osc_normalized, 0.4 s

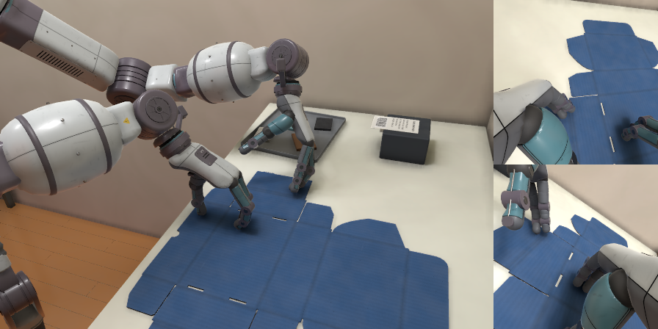R 547 498 823, 0 1 -100, 90 44 0, 73, tips 22 11 153, 30 104 154, 6 105 154. L 542 652 865, -13 -72 -68, -75 -37 54, 119, tips 21 14 152, 30 -130 154, 7 -128 154. Base. Camera 1113 105 1370, -65 54 -53, 66 75 -5

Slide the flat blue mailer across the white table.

[-0.025, -0.008, -0.015, 0.000, 0.000, 0.000, -0.23, 0.000, 0.000, 0.000, 0.000, -0.001, 0.007, 0.000, 0.007, 0.004, -0.024, -0.009, -0.005, 0.000, 0.000, 0.000, -1.00, 0.000, 0.000, 0.000, 0.000, 0.000, 0.000, -0.009, -0.013, 0.001, 0.000, 0.000, 0.000]
